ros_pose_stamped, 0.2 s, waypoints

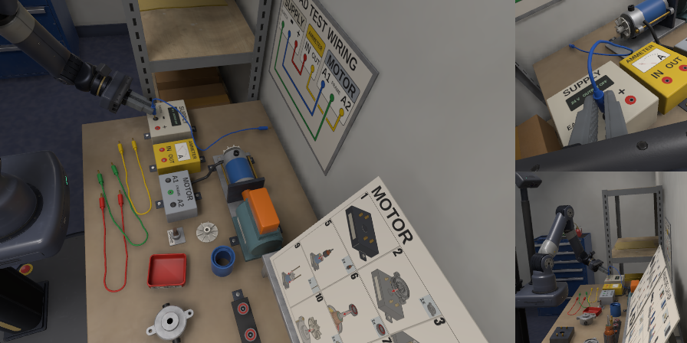R 420 236 112, 82 -37 -43, -40 -92 1, 11. Base. Camera 430 -483 765, 28 53 -80, 94 -31 12
pose: {position: {x: 0.4197, y: 0.2358, z: 0.1121}, orientation: {x: 0.829, y: -0.171, z: 0.520, w: 0.113}}
gripper: {position: 0.0109}
base: {forward: 0.0000, left: 0.0000, turn_left: 0.000}

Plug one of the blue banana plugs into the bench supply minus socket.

pose: {position: {x: 0.4197, y: 0.2358, z: 0.1076}, orientation: {x: 0.829, y: -0.171, z: 0.520, w: 0.113}}
gripper: {position: 0.0000}
base: {forward: 0.0001, left: -0.0001, turn_left: 0.000}
